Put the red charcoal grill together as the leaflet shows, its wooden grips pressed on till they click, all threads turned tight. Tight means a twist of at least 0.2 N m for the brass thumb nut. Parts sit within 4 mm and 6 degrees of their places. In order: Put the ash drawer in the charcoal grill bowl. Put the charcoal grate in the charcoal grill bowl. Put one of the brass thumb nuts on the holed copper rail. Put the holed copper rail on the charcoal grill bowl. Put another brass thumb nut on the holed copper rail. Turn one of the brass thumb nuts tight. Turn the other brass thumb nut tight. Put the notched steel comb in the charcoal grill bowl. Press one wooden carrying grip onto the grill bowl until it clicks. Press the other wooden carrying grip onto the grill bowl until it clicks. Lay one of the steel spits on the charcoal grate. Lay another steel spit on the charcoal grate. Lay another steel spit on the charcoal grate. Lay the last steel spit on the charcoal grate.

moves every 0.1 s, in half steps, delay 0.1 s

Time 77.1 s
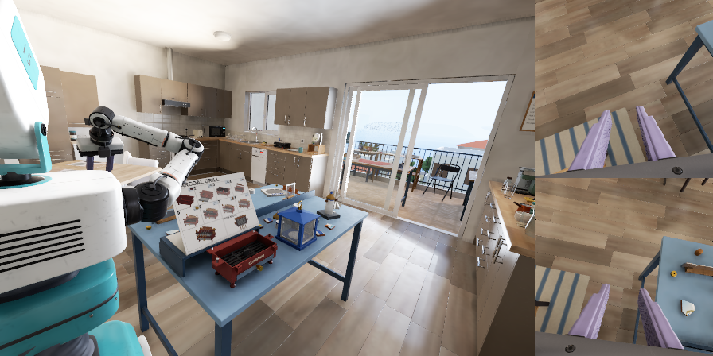C514 R333565462465589529564500577046e422533469 L270565403474589538583500556040e254538319

B529500504
B535500504
B541500505
B547500506
B551501507
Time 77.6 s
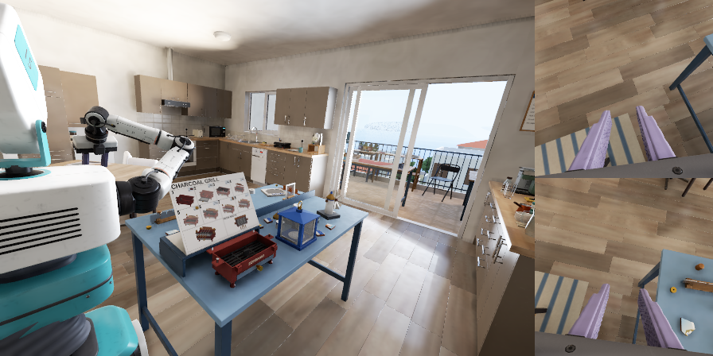C514 R317565476464589528562500578046e406533485 L254565416473589537582500558040e240538332

B555501507
B560500507
B563500508
B566501509
B568501509
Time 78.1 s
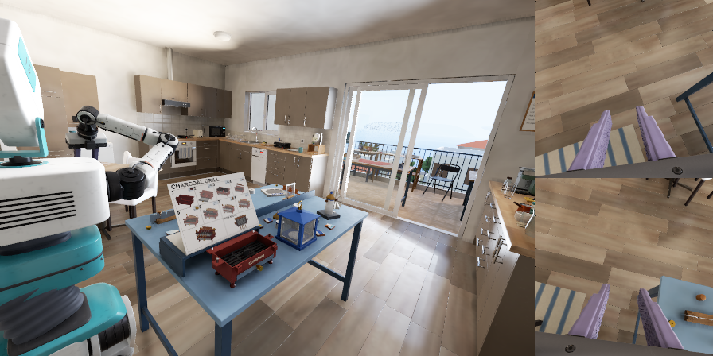C514 R293566497464589527560500580046e384533504 L232565435473589537580500560040e223538348

B569500509
B570500509
B571501509
B570501508
B569500508
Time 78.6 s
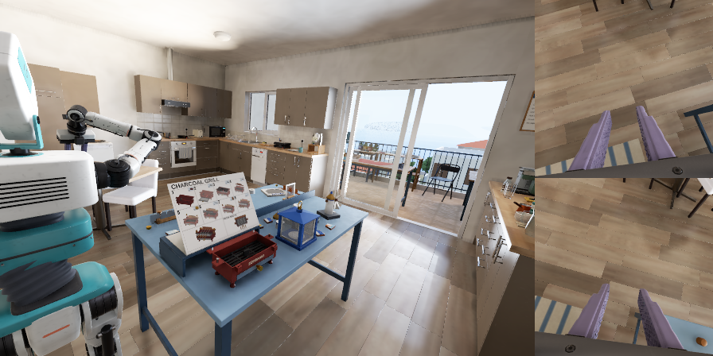C514 R260565522463589526557500582046e352533532 L201565458471589536578500563040e196538370

B567500509
B564501509
B561501508
B558500507
B553500506
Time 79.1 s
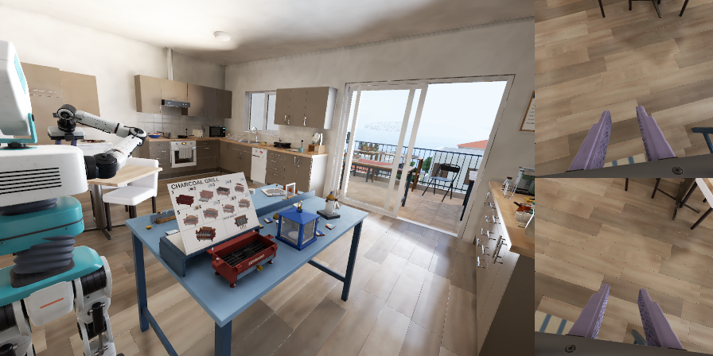C514 R229565544462589525555500584046e320533558 L173565478470589535576500565040e169538391

B548500506
B543500506
B538500505
B532501504
B526500503
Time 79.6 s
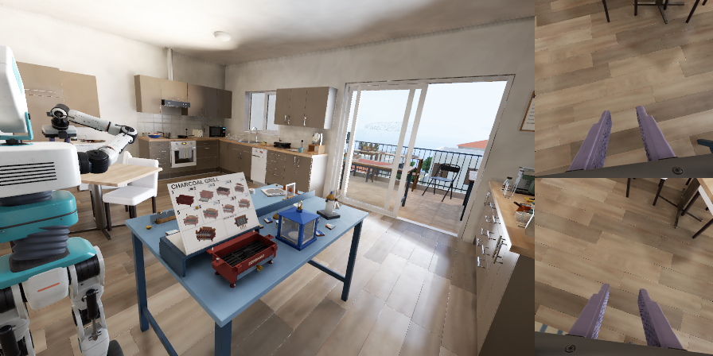C514 R207566560461589524553500585046e294533578 L152565493470589534574500567040e148538407

B519500502
B512500502
hold
B503500498
B508500493
